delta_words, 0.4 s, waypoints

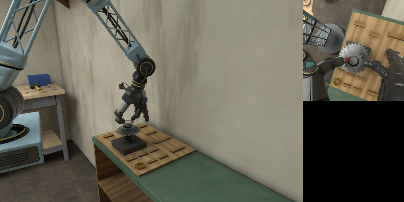R -118 360 923, -31 94 12, 62 11 78, 48, tips 0 -37 160, 30 100 174, 0 34 161, -30 110 169. Camera 505, 0 28 96, 100 2 0

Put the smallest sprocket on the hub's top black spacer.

R right 1 down 14 away 1 tipaway 0 close 15t500503499i500500500m500496499r500501499
